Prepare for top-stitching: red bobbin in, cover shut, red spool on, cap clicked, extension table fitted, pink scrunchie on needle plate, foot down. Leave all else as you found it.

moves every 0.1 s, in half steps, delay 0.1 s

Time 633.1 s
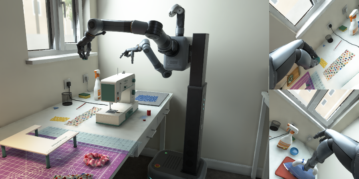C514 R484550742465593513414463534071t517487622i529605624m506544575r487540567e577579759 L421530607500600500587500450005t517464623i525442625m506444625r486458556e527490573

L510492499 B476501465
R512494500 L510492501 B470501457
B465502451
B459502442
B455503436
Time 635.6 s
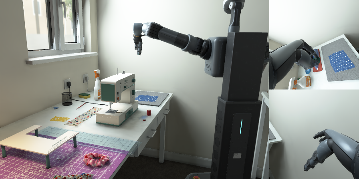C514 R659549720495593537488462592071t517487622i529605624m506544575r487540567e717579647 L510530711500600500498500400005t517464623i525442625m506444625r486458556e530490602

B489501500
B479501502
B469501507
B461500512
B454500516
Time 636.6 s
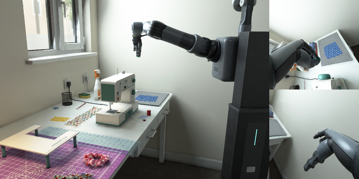C514 R656550679494593537485463592071t517487622i529605624m506544575r487540567e717579605 L508530665500600500501500400005t517464623i525442625m506444625r486458556e532490552

B430498516
B430498514
B432498514
R502500502 B435498513
B439498510
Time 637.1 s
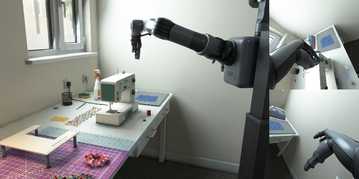C514 R653549641492593537480462590071t517487622i529605624m506544575r487540567e718579572 L505530619500600500507500400005t517464623i525442625m506444625r486458556e536490508

B444498508
B451498506
B458499505
B466499503
B475499502
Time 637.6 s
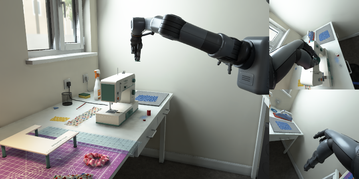C514 R653549613491593537477462590071t517487622i529605624m506544575r487540567e720579548 L506530586500600500510500401005t517464623i525442625m506444625r486458556e540490479

B484499501
hold
hold
hold
hold
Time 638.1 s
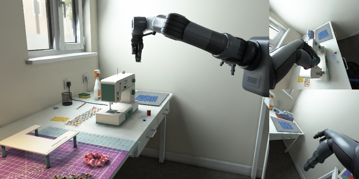C514 R653549608490593536477462590071t517487622i529605624m506544575r487540567e720579544 L507530581500600500510500401005t517464623i525442625m506444625r486458556e541490475

hold
hold
B501500502
B504500508
B509500519
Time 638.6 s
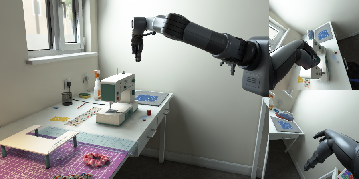C514 R653549608490593537477462590071t517487622i529605624m506544575r487540567e720579545 L506530581500600500511500401005t517464623i525442625m506444625r486458556e540490475

B515500532
R496502501 L496502499 B520501543
B525501553
L496502497 B528502561
B532502569
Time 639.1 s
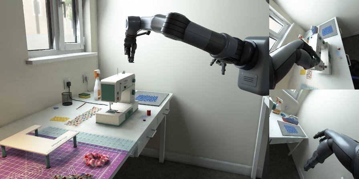C514 R634549616486593535465462586071t517487622i529605624m506544575r487540567e706579564 L492530569500600500523500403005t517464623i525442625m506444625r486458556e540490467

R498500500 B535503575
B538503579
L498502500 B539504582
B540504583
L498500498 B540504582
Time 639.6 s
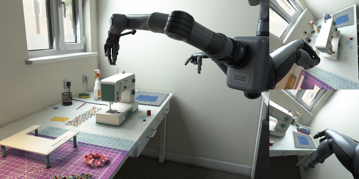C514 R590549620477593529442462573071t517487622i529605624m506544575r487540567e674579591 L468530536500600500550500413005t517464623i525442625m506444625r486458556e542490451

R500498498 B540504580
B539504577
B537504572
B534503566
B531503559
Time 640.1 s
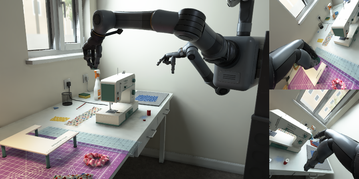C514 R545549612469593521424463553071t517487622i529605624m506544575r487540567e635579608 L453530495500600500573500431005t517464623i525442625m506444625r486458556e549490436

L502498500 B527503552
R504498501 B523502544
B518502534
L502498502 B513502524
B508502515
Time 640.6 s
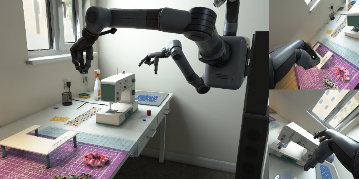C514 R520549602466593516416463539071t517487622i529605624m506544575r487540567e612579613 L449530470500600500584500445005t517464623i525442625m506444625r486458556e554490430

R506498503 L503498505
hold
hold
R500500500
hold
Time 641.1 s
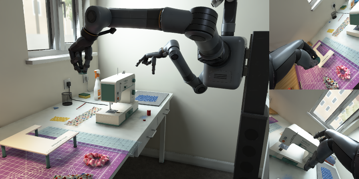C514 R519549601465593515415462538071t517487622i529605624m506544575r487540567e611579614 L449530469500600500584500446005t517464623i525442625m506444625r486458556e553490430

hold
hold
hold
hold
hold
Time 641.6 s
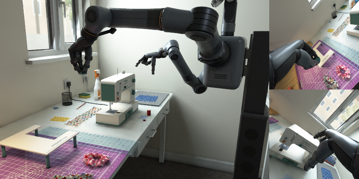C514 R519549601466593515415462537071t517487622i529605624m506544575r487540567e610579613 L450530468500600500585500447005t517464623i525442625m506444625r486458556e554490430

R502508500498504502500t500503501i499492502 B500500500
R504516499496508501500t500508502i499486502
R506528497492512503500t500512502i499485501
R508540497487518506500t500510501i499489500
R513550496485524508500t500511500i499490500
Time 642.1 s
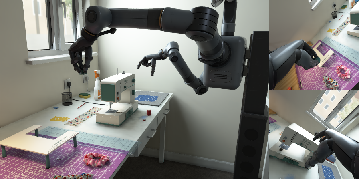C514 R519554600465593513419463545054t517497624i527590625m506544575r487540567e615582611 L449530468500600500585500447005t517464623i525442625m506444625r486458556e554490430

R515558496483528508500t500509500i499489500
R513562496481530509500t500510500i499489500e545518478
R513564494481530509500t500510500i499489500e544514490
R515564496481530509500t500509500i500494500e539510495
R515564496481530507500t500508500i500495500e536510485
